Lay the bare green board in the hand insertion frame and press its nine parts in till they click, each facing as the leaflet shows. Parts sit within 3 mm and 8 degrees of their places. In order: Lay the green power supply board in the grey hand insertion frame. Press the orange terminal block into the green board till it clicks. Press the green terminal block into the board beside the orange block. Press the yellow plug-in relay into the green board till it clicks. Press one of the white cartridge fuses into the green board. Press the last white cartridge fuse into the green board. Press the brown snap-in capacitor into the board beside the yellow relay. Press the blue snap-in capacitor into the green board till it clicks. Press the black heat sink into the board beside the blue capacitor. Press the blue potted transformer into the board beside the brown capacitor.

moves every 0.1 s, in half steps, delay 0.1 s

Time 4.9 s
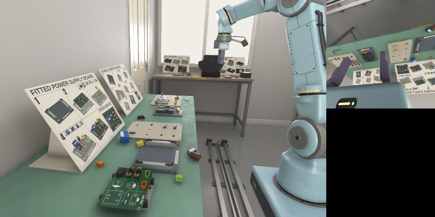C518 R571525490500600499487499401072e605471416

hold
R496504493
R488512485499498498500
R473520469499496496500
R458524451501494496500
R443530433500490494500
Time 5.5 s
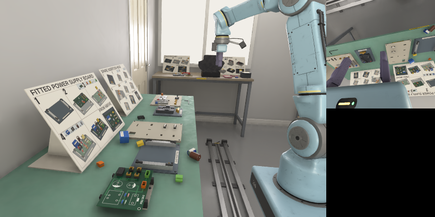C518 R567528485502600499489499401072e604470414

R434534419499490492500
R428538415499490492500
R427540411501488491500
R430540414501488491500
R429542417499488492500
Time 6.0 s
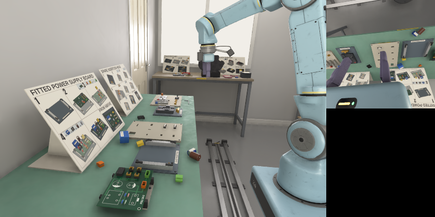C518 R549538463510600500499500400072e600468406

R428542413499488492500
R428544413499488492500
R428542415499490492500
R428542415501490491500
R428542413501488491500e448518516
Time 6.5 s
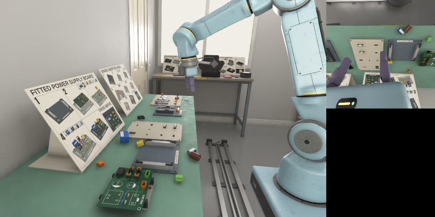C518 R530549440518598501510500400072e591470405

R428542413501488491500
R435540423500490494500
R441540427500492494500
R456538445501494496500
R471534465501496497500
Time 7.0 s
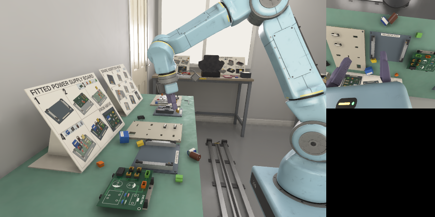C518 R512560418525597505519500402072e575476408

R485522482
R496508493500498500500
hold
R500500500
hold
hold
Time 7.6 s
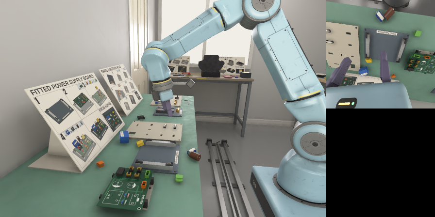C518 R509564415525597505521500402072e570478408

Re498496505
R500502500e494488506
Re490482508
Re488480508
Re486476509
Re484474510
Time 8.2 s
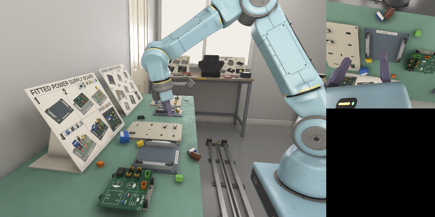C518 R509564415525597505521500402072e568475410

Re482474510
Re482474510
Re482474510
Re484476510
R501500502e486482507
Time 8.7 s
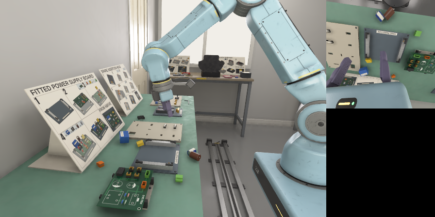C518 R509564415525597505521500402072e563468413

Re489484506
R500498500
Re496494501
hold
hold
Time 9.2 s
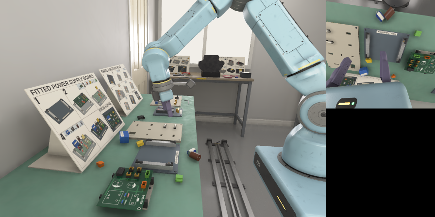C518 R509564415525597505521500402072e561464414

hold
hold
R493506492500502500476
R485512482501504497500
R474518462501508496500
R465522447500512494500
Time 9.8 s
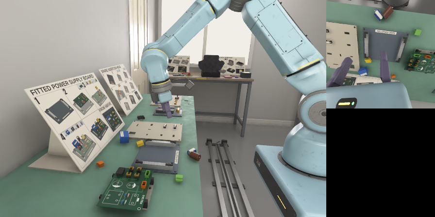C518 R508565413526596505520500402064e558465414

R454526429502514493500
R447530419501516491500
R443532414501518491500
R442532412501520491500
R442532412499520490500
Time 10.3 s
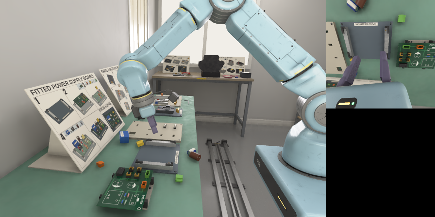C518 R495573394534594502506500400048e542476406

R443534414499518490500
R449534426499516492500e446562466
R461532437500512494500e459554472
R473528459499508496500
R483524474499506498500
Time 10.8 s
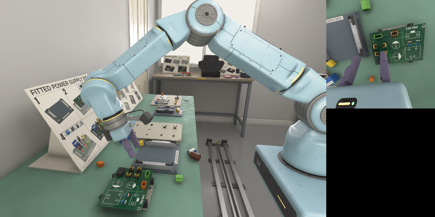C518 R482581373542591496490500400048e527492396

R492514488
hold
hold
hold
R499518503
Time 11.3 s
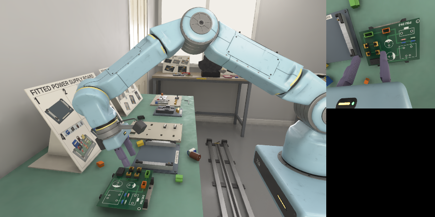C518 R479585369542590495487500401048e524496394

R498538505
R498544505
R499534503498502501500
R501522502
R501516504500500500500
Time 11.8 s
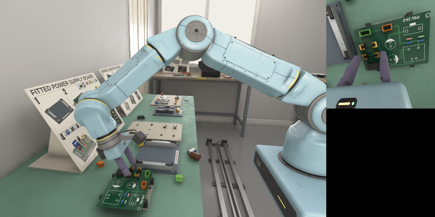C518 R479593370542590494487499401048e522501394

hold
R500502500500500500460
R500500500500500500460
R500500500500500500460
R500500500500500500460
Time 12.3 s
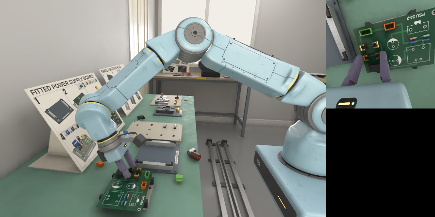C518 R479595370542590494487500401040e521502395

hold
hold
R500496500
R500484500
R501470502
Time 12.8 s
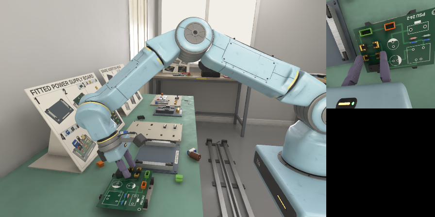C518 R479594370542590494487500401040e521502395

R506470511
R510476528501500502500
R519486555
R529490577501500502500
R538492597501500502500e533470560
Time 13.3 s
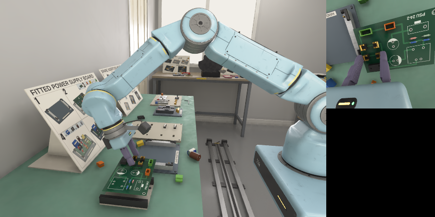C518 R482588379541591495487500401040e525496398

R541494608e537472565
R543498612501500502500e538474561
R542500610503500503500e537478557
R540506603
R532512586501500502500
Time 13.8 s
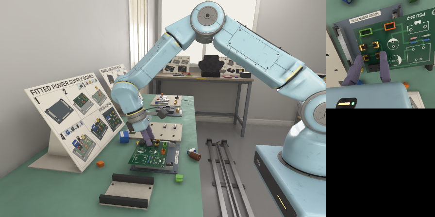C518 R493588408539592496487501401040e535488414

R523516560
R515514537
R506510517
R502504506502500499500
hold
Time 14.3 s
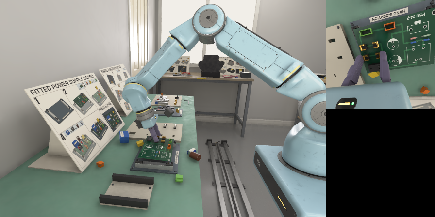C518 R498591420538592496487501401040e539489422

hold
R499506503
R499512504498502501500
R501516504
R501512502
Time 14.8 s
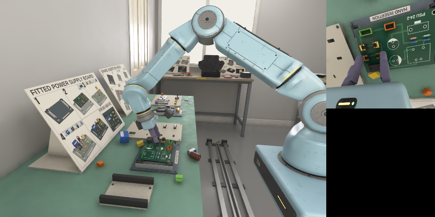C518 R498593421538592496486501401040e538489422

R502508499
R502504499
R502506499501500497500
R500510500499500496500
R501510502
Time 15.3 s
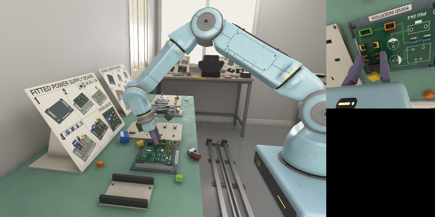C518 R498595420539592496486501401040e537491423

hold
hold
R500502500
R500500500500500500510
R500498500500500500504
hold
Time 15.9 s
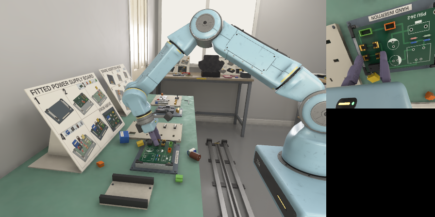C518 R498595420540592495486500401043e537492423

hold
R500496500
R500484500
R497474499
R487474492500504506500
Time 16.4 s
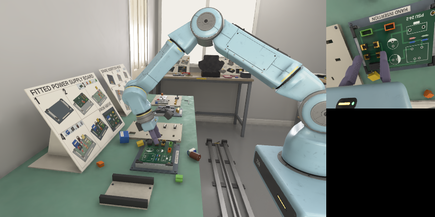C518 R498593420540592495486500401044e537491423

R471482483503510514500
R450488471507518525500
R426496458509524537480
R407502445514530546500
R395504441518536551500
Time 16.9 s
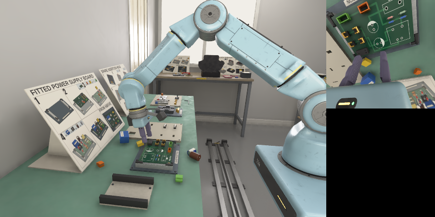C518 R485590413517598495471501404040e538486419

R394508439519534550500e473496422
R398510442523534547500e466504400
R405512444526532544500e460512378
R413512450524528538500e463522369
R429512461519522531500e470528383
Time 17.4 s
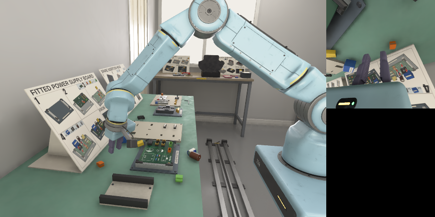C518 R458592397477596517443500418024e531486395

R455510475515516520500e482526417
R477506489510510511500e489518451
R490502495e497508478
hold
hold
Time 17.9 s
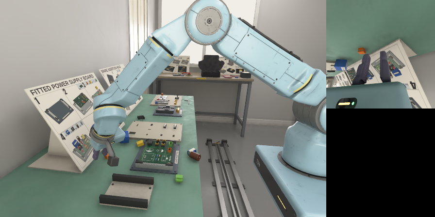C518 R449594393467590528435500424024e526492377

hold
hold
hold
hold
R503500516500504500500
